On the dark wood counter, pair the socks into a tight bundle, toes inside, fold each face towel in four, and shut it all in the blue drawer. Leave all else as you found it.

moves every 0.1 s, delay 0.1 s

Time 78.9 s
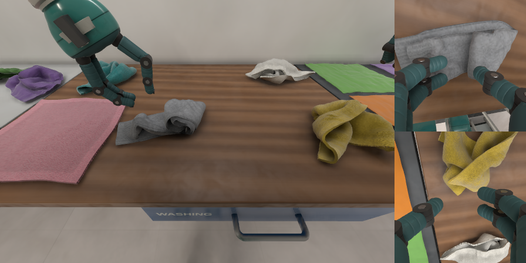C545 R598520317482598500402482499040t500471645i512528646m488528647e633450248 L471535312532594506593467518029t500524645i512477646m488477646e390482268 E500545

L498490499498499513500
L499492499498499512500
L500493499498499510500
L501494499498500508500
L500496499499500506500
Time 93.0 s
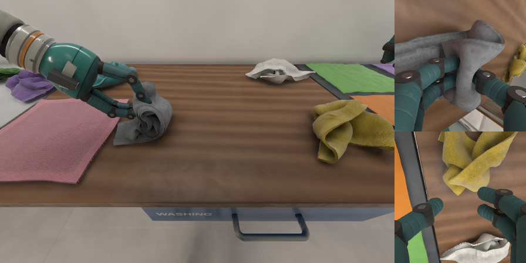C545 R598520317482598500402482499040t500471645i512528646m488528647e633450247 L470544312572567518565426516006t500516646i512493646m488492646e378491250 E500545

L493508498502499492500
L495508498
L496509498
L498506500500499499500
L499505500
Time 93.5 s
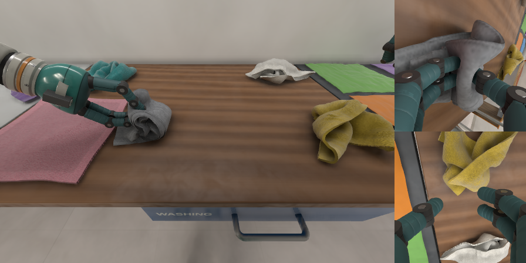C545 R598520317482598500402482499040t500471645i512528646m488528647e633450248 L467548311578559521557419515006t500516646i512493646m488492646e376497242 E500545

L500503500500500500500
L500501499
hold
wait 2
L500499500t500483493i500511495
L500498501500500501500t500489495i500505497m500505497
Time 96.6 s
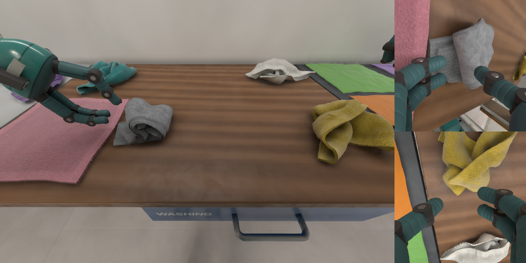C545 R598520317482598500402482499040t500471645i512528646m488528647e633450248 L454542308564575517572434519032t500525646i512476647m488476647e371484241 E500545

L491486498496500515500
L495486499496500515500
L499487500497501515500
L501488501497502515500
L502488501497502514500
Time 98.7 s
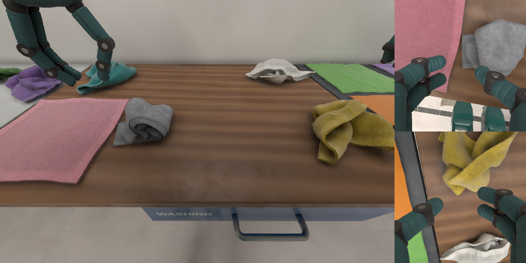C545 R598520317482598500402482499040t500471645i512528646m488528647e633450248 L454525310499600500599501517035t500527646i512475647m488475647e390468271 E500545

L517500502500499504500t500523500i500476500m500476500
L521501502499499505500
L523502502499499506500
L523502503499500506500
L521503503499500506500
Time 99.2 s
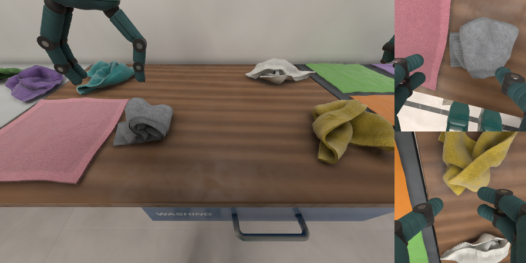C545 R598520317482598500402482499040t500471645i512528646m488528647e633450248 L465526311489599498598511518084t500551646i512449647m488449647e404469281 E500545

L519504502499499506500e527497513
L518504502499499506500t500501500e526492512
L516506502499499506500e525490510
L515509502499500506500e525496509
L514513503499500505500e524503507
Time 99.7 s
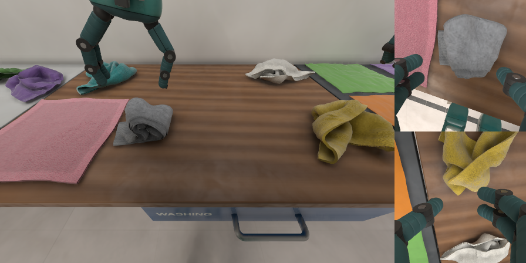C545 R591518315482598500402482500040t500471645i512528646m488528647e626448246 L467526310478598496596522519086t500552646i512449647m488449647e409464284 E500545

L513519502499500505500
L509521502500500505500
L505522501500500504500
L503521501500500503500
L501520500
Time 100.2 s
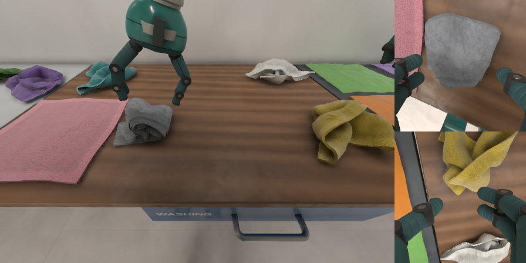C545 R591518315482598500402482500040t500471645i512528646m488528647e626448246 L472536311470595494593531519086t500552646i512449647m488449647e420468287 E500545

L500519500
L500517500500500500500
L500514500
L500511500500500501500
L500508500
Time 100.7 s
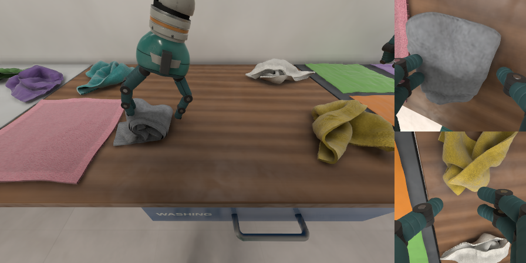C545 R591518315482598500402482500040t500471645i512528646m488528647e626448246 L472545311469595494593532519086t500552646i512449647m488449647e423473286 E500545

L500506500
hold
L500501500
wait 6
L499501500
L499502500
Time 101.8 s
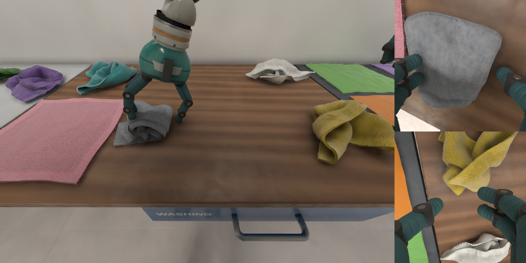C545 R591518315482598500402482500040t500471645i512528646m488528647e626448246 L472548311468595494593533519086t500552646i512449647m488449647e424475286 E500545

L499503500
hold
L500502500
hold
hold
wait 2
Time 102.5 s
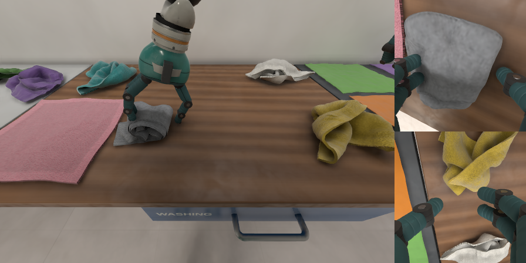C545 R591518315482598500402482500040t500471645i512528646m488528647e626448246 L471549311468595494593532519086t500552645i512449647m488449647e423475286 E500545

hold
hold
Lt500501499
hold
hold
Lt500501500
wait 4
Lt500501501
hold
hold
L499502500t500496500i500505500m500505500
L498502499499500501500
L497502499498500502500t500496500
Lt500497500i500505500m500505500
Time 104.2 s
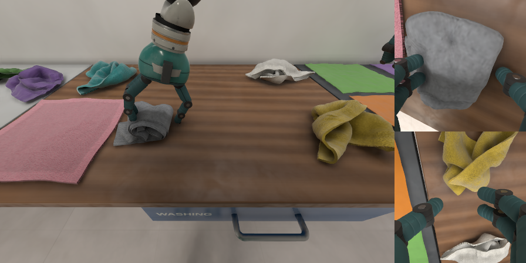C545 R591518315482598500402482500040t500471645i512528646m488528647e626448246 L471549311468595494593532519081t500550646i512452647m488451647e423475286 E500545

L498501500499500503500t500497500i500505500m500505500
L497501500i500505500m500505500
L497501500500500503500t500497500i500505500m500505500
Lt500496500i500505500m500505500
L498502499499500502500i500505500m500505500
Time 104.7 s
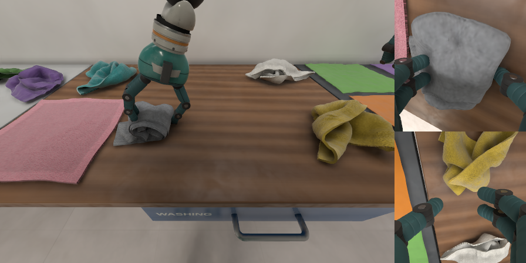C545 R591518315482598500402482500040t500471645i512528646m488528647e626448246 L470548311465593493592536518072t500547645i512458647m488457647e424475286 E500545

L498502499499500503500t500495500i500505500m500505500
Lt500495500i500505500m500505500
L498501500500501502500t500495500i500505500m500505500
L497501500500500503500t500495500i500505500m500505500
L498501500499500503500t500495500i500505500m500505500
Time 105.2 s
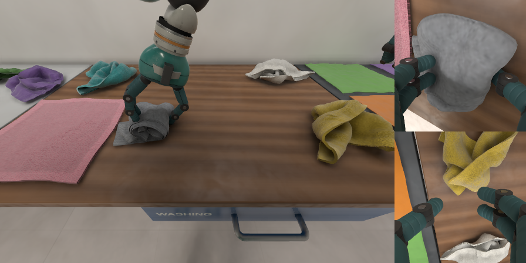C545 R591518315482598500402482500040t500471645i512528646m488528647e626448246 L469549311462592492591538518059t500541645i512464647m488464647e425475287 E500545

L499502500499500502500t500495501i500505500m500505500
L499502500500500502500t500495501i500505500m500505500
L498502499500500502500t500495500i500505500m500505500
Lt500495500i500505500m500505500
L498502499499500502500t500495500i500505500m500505500
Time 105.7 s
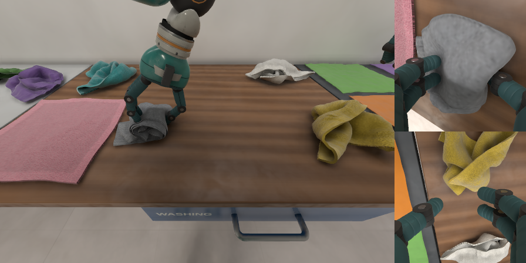C545 R591518315482598500402482500040t500471645i512528646m488528647e626448246 L469549311459591492589542517046t500534646i512471647m488470647e427475287 E500545

Lt500495500i500506500m500505500
L498501500500500502500t500495500i500506500m500505500
L498502500500500502500t500495500i500506500m500506500
L499502500500500502500t500495500i500506500m500506500
L499502500499500502500t500495500i500506500m500506500
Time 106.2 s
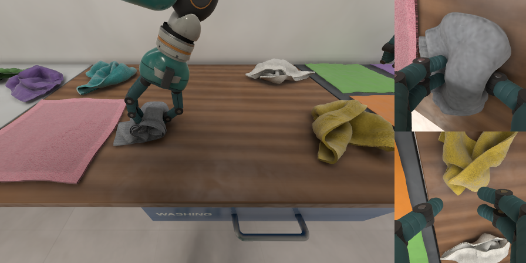C545 R591518315482598500402482500040t500471645i512528646m488528647e626448246 L468550310456589491588545517034t500528646i512477647m488475647e428476287 E500545

Lt500495500i500507500m500506500
L499501500500500501500t500495500i500507499m500507499
Lt500494500i500508499m500507499
L499502500t500499499i500508498m500507499
Lt500499499i500508499m500507499
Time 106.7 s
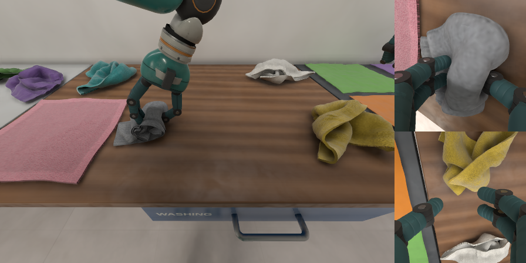C545 R591518315482598500402482500040t500471645i512528646m488528647e626448246 L467550310454588491587547517025t500524646i512482648m488481647e429476287 E500545

Li500503499m500507499
L500501500t500499500m500507499
Lt500499500m500507499
Lm500507499
Lt500497499i500505498m500504498
Lt500493498i500508497m500507497
Lt500488497i500511496m500510496
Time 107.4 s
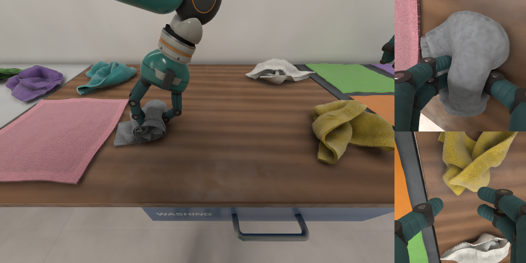C545 R591518315482598500402482500040t500471645i512528646m488528647e626448246 L467550310454588491586547517023t500525646i512484647m488485647e429476287 E500545

Lt500488496i500511496m500511496
L500501500
Lt500491497i500510497
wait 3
L500500500
L500499500500500498500
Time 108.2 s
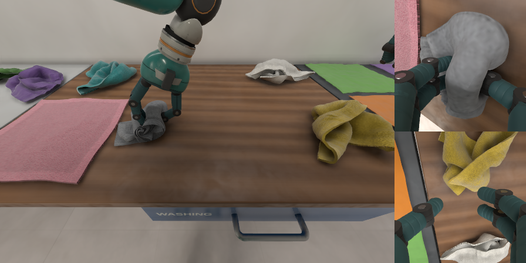C545 R591518315482598500402482500040t500471645i512528646m488528647e626448246 L467550310454588491586547517017t500521644i512486647m488487647e429476287 E500545

L500499500501500496500
L500498501502499494500
L501496502502499491500
L502494502502499489500
L502493501503499487500t500491497
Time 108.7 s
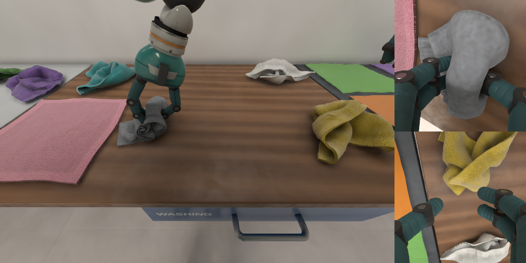C545 R591518315482598500402482500040t500471645i512528646m488528647e626448246 L468548311464593492591537519016t500521645i512487647m488488646e424475286 E500545

L502493502503499486500
L502494502503499487500
L503496502503497487500
L504497503503496487500m500508497
L504497503504495488500
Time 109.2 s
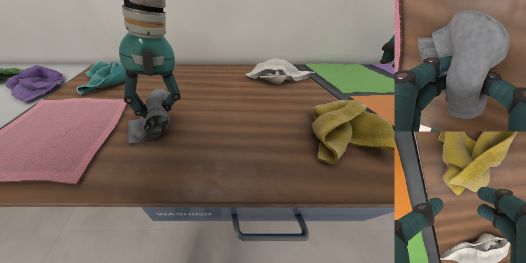C545 R591518315482598500402482500040t500471645i512528646m488528647e626448245 L470545312488599497596512524016t500521645i512488647m488488646e411474283 E500545

L505497502504494489500
L505498502504494489500
L506498503505494488500
L507498503505494488500
L507498503504493488500
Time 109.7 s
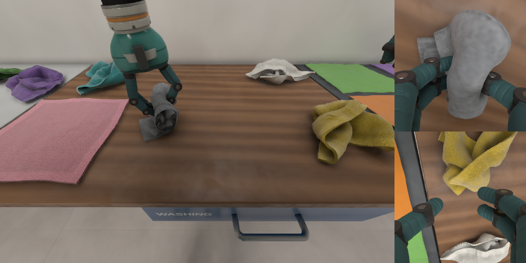C545 R591518315482598500402482500040t500471645i512528646m488528647e626448246 L474544314512599507593487535015t500521645i512488646m488489646e400477278 E500545

L508499503504493489500
L508499503504494489500
L508499503504495489500
L507500503504495491500
L506500502503496493500
